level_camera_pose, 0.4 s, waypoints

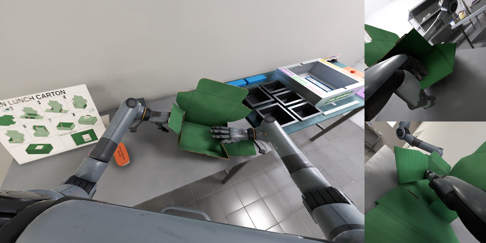R 224 648 367, -57 82 9, -81 -58 7, 26, tips 58 103 73, 33 140 100, 6 153 101, -21 140 101. L -51 564 392, 47 88 -2, -88 47 3, 51, tips 17 -14 123, 27 -82 125, 6 -80 125, -16 -80 121. Base. Head 8 52. Camera 1447, 0 79 62, 100 0 0
R556662342443582509419442507026t500500500i500500500m500500500r500500500 L487641348547588498412547503051t500500500i500500500m500500500r500500500 B500500500 E500500

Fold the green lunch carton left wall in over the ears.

R554665342443582506418443509026t500500501i500503496m500499501r500503498 L482646349554584496416554504054i500501500m500494501 B500500499
